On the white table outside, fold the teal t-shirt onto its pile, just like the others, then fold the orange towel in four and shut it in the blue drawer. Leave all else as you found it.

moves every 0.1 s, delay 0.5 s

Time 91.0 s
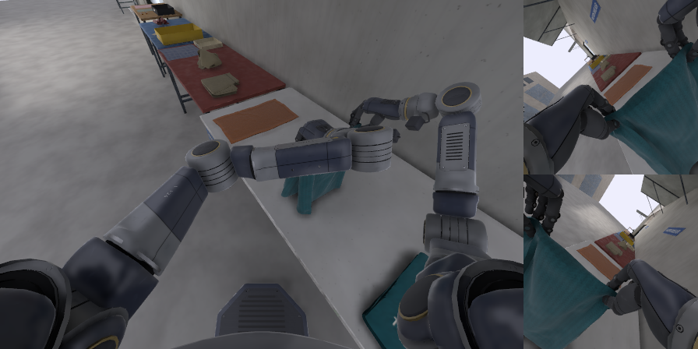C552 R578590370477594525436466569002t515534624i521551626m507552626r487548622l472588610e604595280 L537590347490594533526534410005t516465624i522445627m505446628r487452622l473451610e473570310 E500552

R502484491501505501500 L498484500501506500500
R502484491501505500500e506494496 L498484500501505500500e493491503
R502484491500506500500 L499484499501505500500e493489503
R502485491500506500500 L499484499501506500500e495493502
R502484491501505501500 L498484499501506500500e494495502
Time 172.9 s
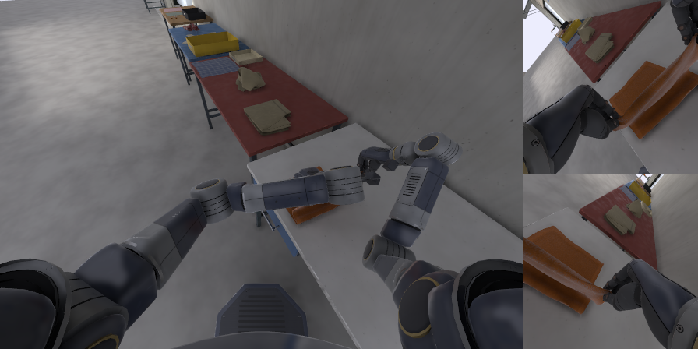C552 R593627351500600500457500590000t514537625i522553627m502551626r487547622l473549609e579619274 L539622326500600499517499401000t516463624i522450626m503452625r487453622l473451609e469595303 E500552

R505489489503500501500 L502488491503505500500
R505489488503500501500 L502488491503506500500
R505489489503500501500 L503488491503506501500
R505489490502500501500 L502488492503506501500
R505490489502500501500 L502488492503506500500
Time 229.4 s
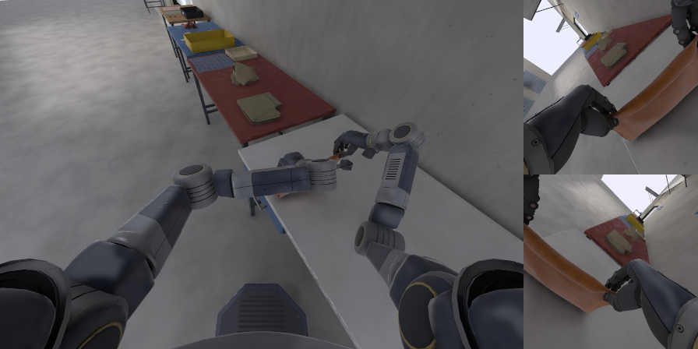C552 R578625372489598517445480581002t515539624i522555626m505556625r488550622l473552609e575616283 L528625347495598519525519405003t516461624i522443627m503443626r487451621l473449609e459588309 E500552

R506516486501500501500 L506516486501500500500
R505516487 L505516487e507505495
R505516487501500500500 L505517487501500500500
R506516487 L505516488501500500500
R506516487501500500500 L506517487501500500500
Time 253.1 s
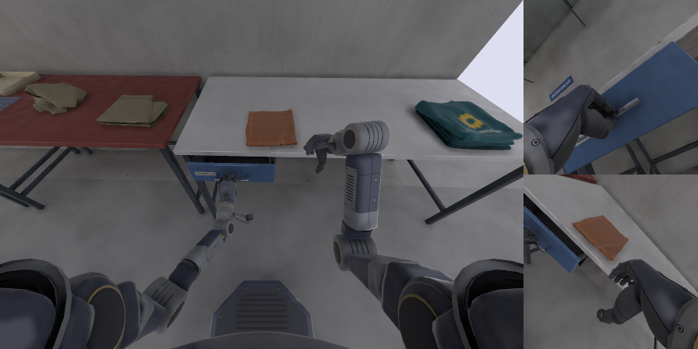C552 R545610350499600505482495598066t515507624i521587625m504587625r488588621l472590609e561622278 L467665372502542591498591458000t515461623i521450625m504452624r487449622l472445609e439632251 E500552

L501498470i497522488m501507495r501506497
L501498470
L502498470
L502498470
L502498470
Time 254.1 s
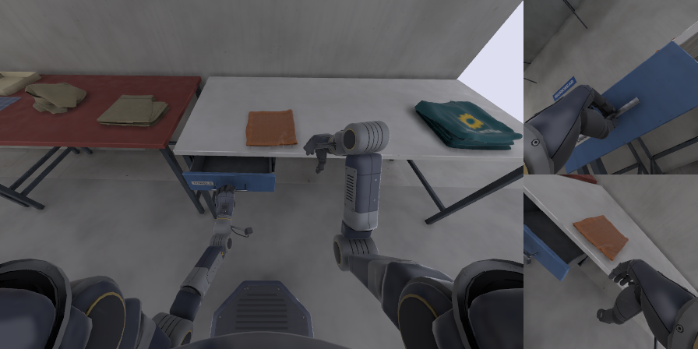C552 R545610350499600505482495598066t515507624i521587625m504587625r488588621l472590609e561622278 L467665357502542591498591458000t515461623i522450625m507452624r487449622l472445609e446633234 E500552

L502498470e489494481
L502498470e488494482
L503498470
L503498472
L503498481
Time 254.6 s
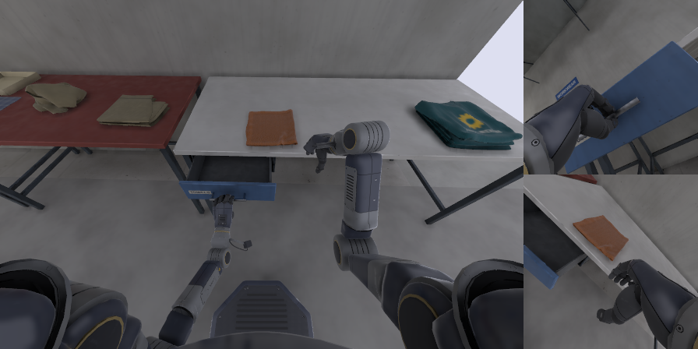C552 R545609350499600505482495598066t515507624i521587625m504587625r488588621l472590609e561622278 L467665344502542591498591458000t515461623i522450625m507452624r487449622l472445609e444631224 E500552

L503498489
Li497521490r501507497l502503499
hold
L503498492
L503498487e493497495
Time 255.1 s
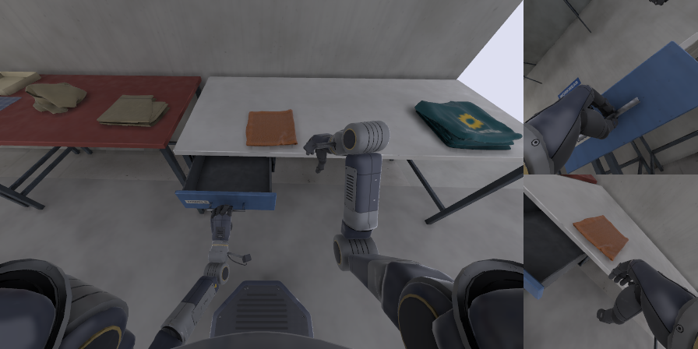C552 R545610350499600505482495598066t515507624i521587625m504587625r488588621l472590609e561622279 L466665333502542591498591458000t515461623i522450625m507452623r487449622l472445609e439628215 E500552

L503498482i497523488r502508496l502503499e489496492
L503498479t505465480m498507496r502507497l501502499e490495491
L503498479e492494491
Le494496494
L503498491
hold
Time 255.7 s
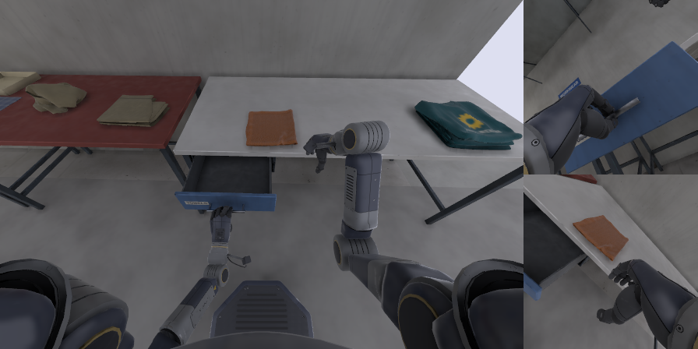C552 R545610350499600505482495598066t515507624i521587625m504587625r488588621l472590609e561622279 L466665331502542591499591458000t515461623i522449626m507452624r487449622l472445609e438627214 E500552

hold
L503498487
L503498481
L503498478e490494492
L503498479e489494494
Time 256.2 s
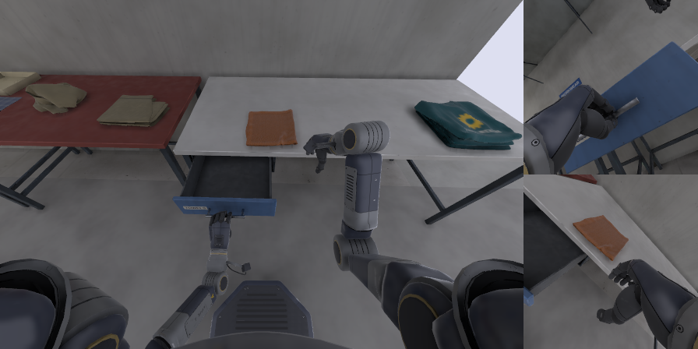C552 R545609350499600505482495598066t515507624i521587625m504587625r488588621l472590609e561622279 L466665326502542591499591458000t514460623i521450625m503452624r487449622l472444609e434626212 E500552

L503498485e493496495
hold
L503498493
hold
hold
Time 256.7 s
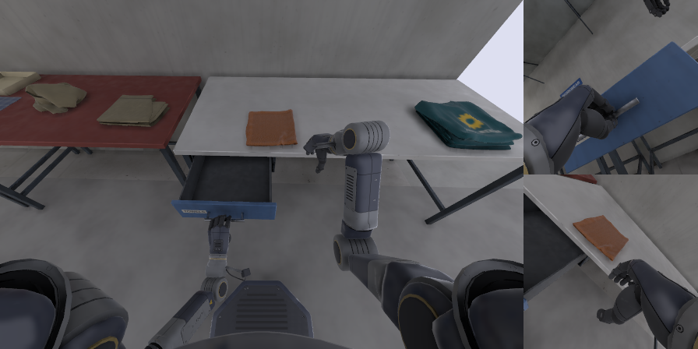C552 R545609350499600505482495598066t515507624i521587625m504587625r488588621l472590609e561622279 L466665321502542591499591458000t514460623i521449625m503452624r487449622l471444609e432625210 E500552

L503498488
L503498484e492496496
L503498481e489495496
L503498482e491495496
L503498486
hold
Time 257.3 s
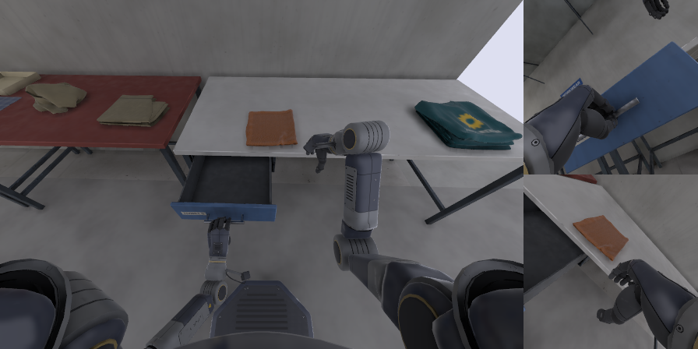C552 R545609350499600505482495598066t515507624i521587625m504587625r488588621l472590609e561622279 L466665320502542591499591458000t514460623i521449625m503452624r487449622l472444609e431624209 E500552

hold
hold
L503498489
L503498484e492496497
L503498481e489495498
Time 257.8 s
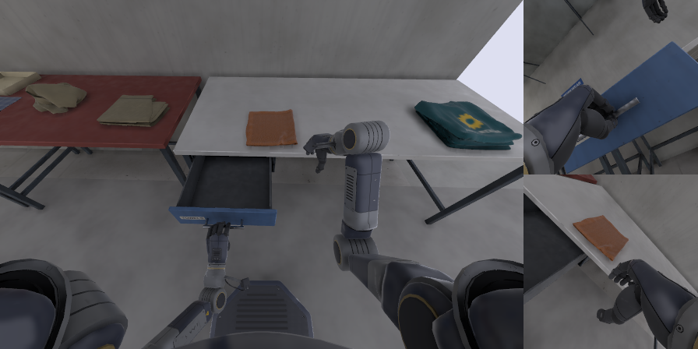C552 R545609350499600505482495598066t515507624i521587625m504587625r488588621l472590609e561622279 L466665315502542591499591458000t514460623i521450625m503452624r487449622l471444609e427622208 E500552

L503498482e491495498
L503498486e495497498
hold
hold
hold
L503498494t503481492i499512495m501503498r501503498l501501500
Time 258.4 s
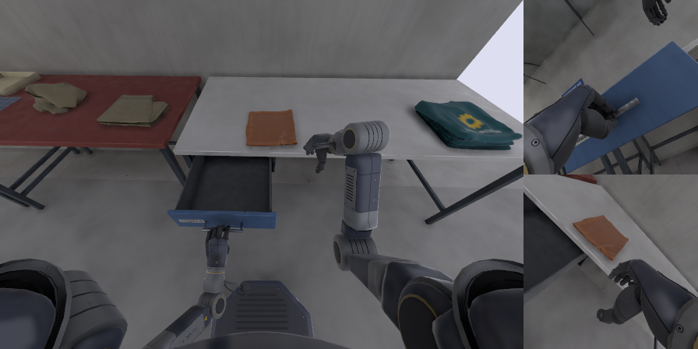C552 R545610350499600505482495598066t515507624i521587625m504587625r488588621l472590609e562622279 L466666311502542591499591458000t514460623i521450625m503452624r487449622l471444609e425621207 E500552

Lt499500500i500501500m500501500r500501500l500500501e495500503
L502499495t500501500i500499500m500499500r500498500l500498500
L502499496t500502500i499498500m500498500r500498500l500498500e495500504
L501500497t501503499i500497499m500497499r500496500l499497499e496500503
L500500498t501508500i500490499m499487501r500490499l500493500
L499500499t501517501i500481499m499481500r500478500l500488500
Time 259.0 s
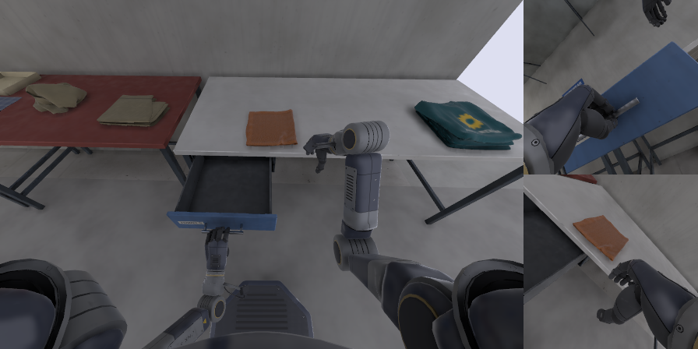C552 R545610350499600505482495598066t515507624i521587625m504587625r488588621l472590609e561622279 L466665310502542591499591458000t514461623i522449626m504452624r487449622l471444609e423621207 E500552

L499499500t501518501i499480499m501480499r501478499l501483500
L499500501t500511501i499487500m501485500r501488499
L500500501i500495500m501493500r500497499l501492500
L500500501l501497500
L499500501
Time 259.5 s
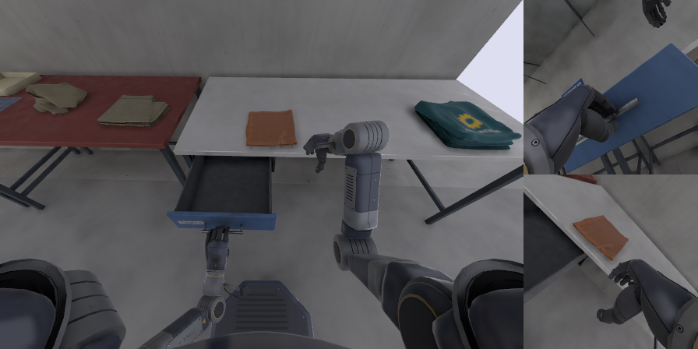C552 R545609351499600505482495598066t515507624i521587625m504587625r488588621l472590609e561622279 L466666310503542591499591458019t515471623i522437625m502438625r487435623l471436609e421621210 E500552

hold
hold
hold
L500495488t500509500i500492500m501492500r500492500l500491500
L499492477t500511500i500489500m501489500r500489500l501491500
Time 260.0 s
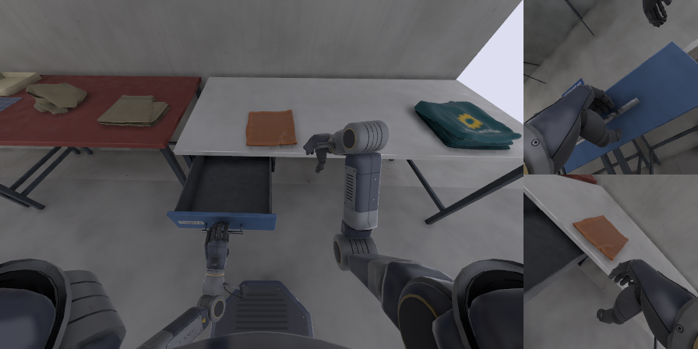C552 R545609351499600505482495598066t515507624i521587625m504587625r488588621l472590609e561622279 L466666311503542591499591458043t515482624i521424625m503424625r487423622l472422609e421621210 E500552

L499491473
L499489476
L499480486495500500500l500499500
L500471497491500500500l500499500e491478477
L500466501489500501500l500498500
L500465500489500501500
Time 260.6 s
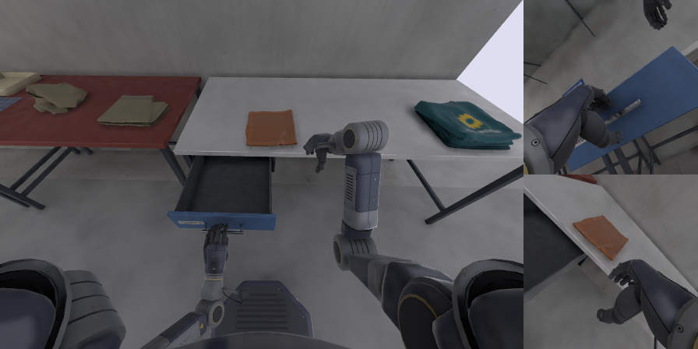C552 R545609351499600505482495598066t515507624i521587625m504587625r488588621l472590609e561622279 L465664306503542591499591458056t515489624i521417625m504417625r487417622l472414609e419619207 E500552

L500465500489500500500l500499500
L499464501489500500500
L499464501490500500500e513479474
L500467502490500500500
L502476507491501500500
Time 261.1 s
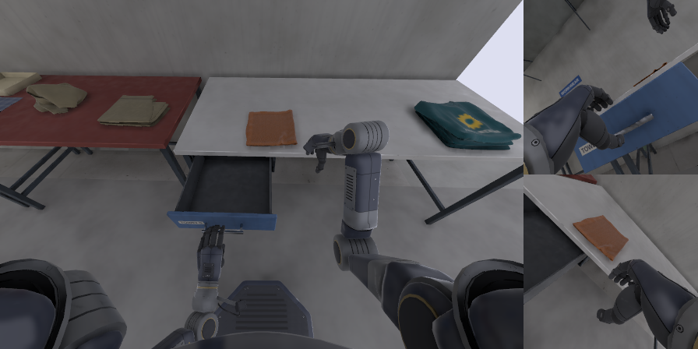C552 R545610351499600505482495598066t515507624i521587625m504587625r488588621l472590609e561622279 L465652300502553585499585447065t515493624i521413625m504413625r487412622l473411609e414608197 E500552

L504485512493502500500e537503489
L505489515493502501500e544510494
L504489514495501501500e535513501
L504489512497501500500e512516509
L503492510496502500500e486521519
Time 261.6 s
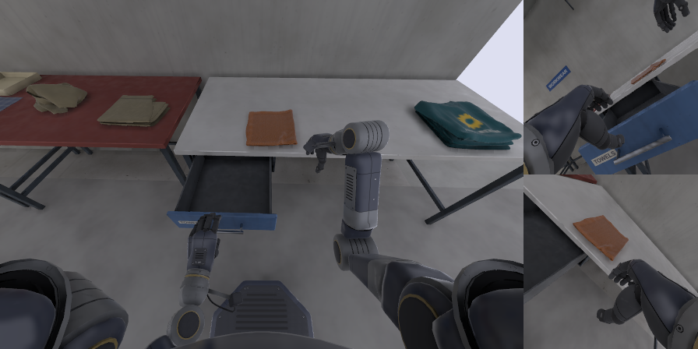C552 R545609351499600505482495598066t515507624i521587625m504587625r488588621l472590609e561622280 L465634300502570571498571430065t515493624i521413625m504413625r487412622l473410609e420596183 E500552

L503493510495502501500e474524526
L503493511495501501500e477525530
L505490516493501501500e486534542
L507486521490502501500
L510484524488503501500
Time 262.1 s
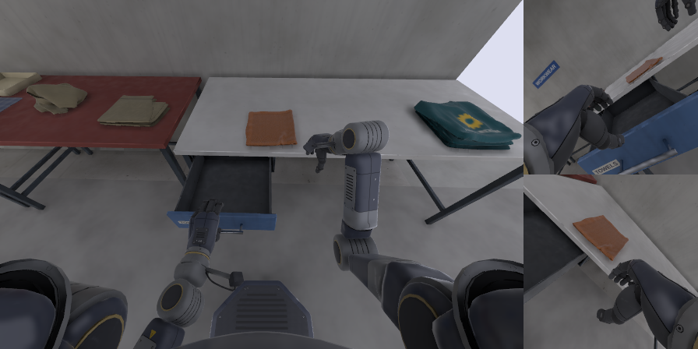C552 R545610351499600505482495598066t515507624i521587625m504587625r488588621l472590609e561622280 L467627308503578562496562422065t515493624i521413625m504413625r487412622l473410609e434604184 E500552

L510483524488503501500
L510483524488503501500
L510484525489503501500
L512487526490503501500
L515490527490503501500
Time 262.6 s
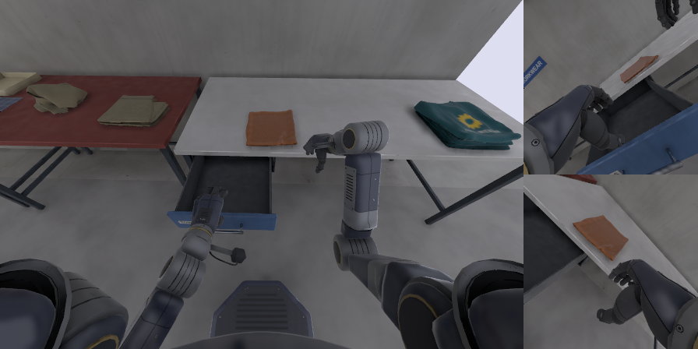C552 R545609351499600505482495598066t515507624i521587625m504587625r488588621l472590609e561622280 L469622316503585552493552415065t515493624i521413625m504413625r487412622l473410609e428619203 E500552

L517492528490503502500
L517493528491503502500
L517493528491503501500
L517492528491503501500
L517492528491504502500
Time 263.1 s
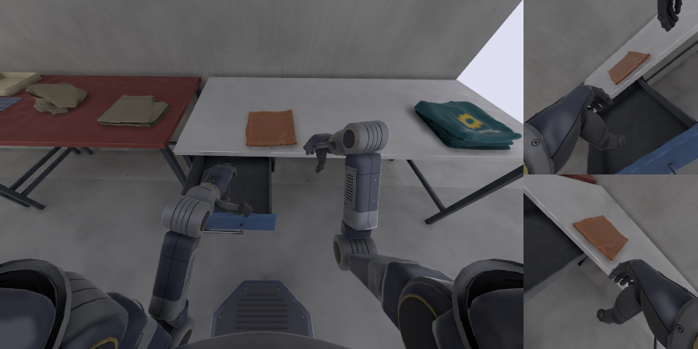C552 R545609351499600505482495598066t515507624i521587625m504587625r488588621l472590609e561622279 L475615329504595532487532406065t515493624i521413625m504413625r487412622l473410609e448633242 E500552

L516494526492504502500
L510496516495502501500
L503498505
L500499499
hold
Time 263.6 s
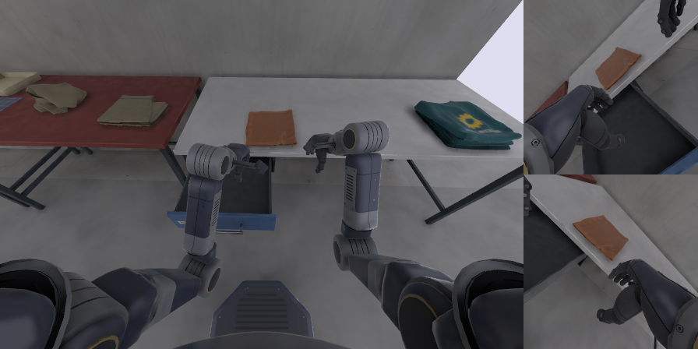C552 R545609350499600505482495598066t515507624i521587625m504587625r488588621l472590609e561622279 L485611345503599513480513403065t515493624i521413625m504413625r487412622l473410609e461626270 E500552

hold
B505501499
B516501499
B528500500
B538500500
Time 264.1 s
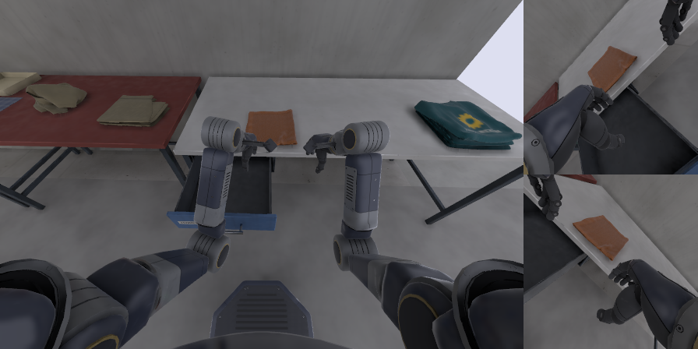C552 R545609350499600505482495598066t515507624i521587625m504587625r488588621l472590609e561622279 L490609352501600505476505403065t515493624i521413625m504413625r487412622l473410609e465620280 E500552

B546500500
B550500500
B550501500
B547501500
B542500500
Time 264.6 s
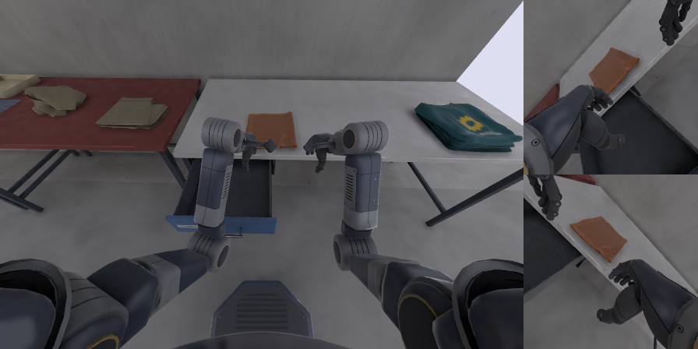C551 R545609351499600506482494598066t515507624i521587625m504587625r488588621l472590609e561622281 L490609353501600505476506403065t515493624i521413625m504413625r487412622l473410609e465620282 E500552

B534500500
B524500499
B512500499
hold
hold
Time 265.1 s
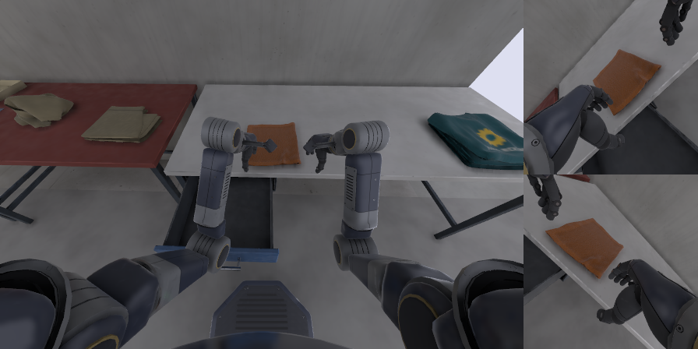C552 R545610350499600505482495598066t515507624i521587625m504587625r488588621l472590609e561622278 L490610352501600505476505403065t515493624i521413625m504413625r487412622l473410609e465620279 E500552

hold
hold
hold
hold
hold
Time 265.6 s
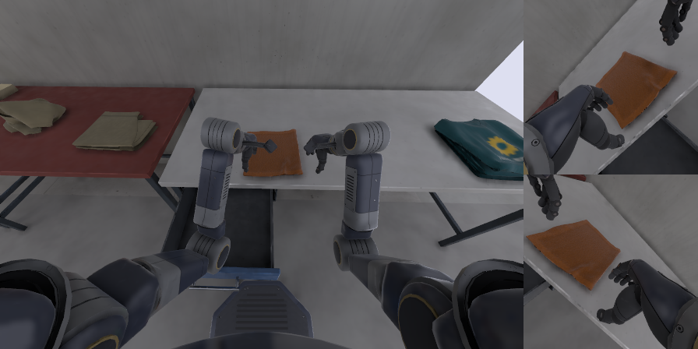C552 R545610349499600505482495598066t515507624i521587625m504587625r488588621l472590609e561622278 L490609351501600505476505403065t515493624i521413625m504413625r487412622l473410609e465620279 E500552

hold
hold
R499500502t500502500i500499500m500499500r500499500l500499500 L500500501t500499500i500502500m500501500
R497504513t500504500i500498500r500496500l500496500 L499504512t501496500i500503500r500504500l500504500
R494509525499499500500t501516499i500492500m500496500l500497500 L499509524499499500500t501485499i499508500m500504500
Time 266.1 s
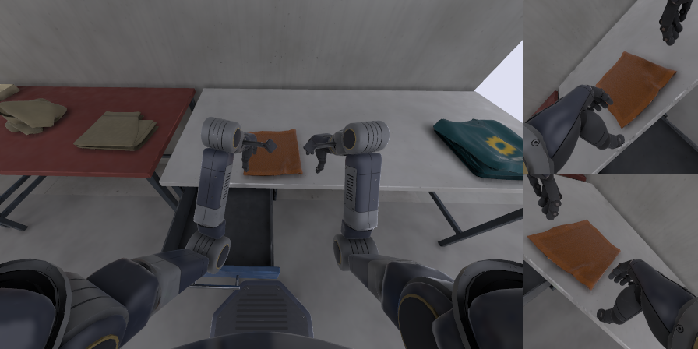C552 R545610350499600505482495598066t515507624i521587625m504587625r488588621l472590609e561622279 L490610352501600505476505403065t515493624i521413625m504413625r487412622l473410609e465620280 E500552

R492511531499498500500t500504500i500498500m500499500r500498500 L499511530t500495500i500503500m500501500
R492510532499498500500t501514499i500492500m500494500 L499511530499499500500t501486499i500508500m500506500
R493510531t500493500i500501500m500499500 L499510529t500506500i500497500m500501500
R493510531500499499500 L499510528
R493510531500498499500i500504500 L499510528500499500500i500495500
